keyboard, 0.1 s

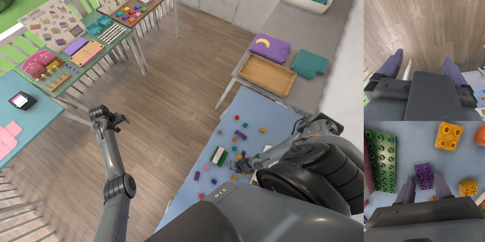R 375 952 -22, 0 100 0, 99 0 -16, 44. L -397 751 226, 0 100 0, 85 0 53, 94. Base. Camera 1730, 0 95 32, 100 0 0

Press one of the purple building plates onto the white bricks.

R> f1 s1
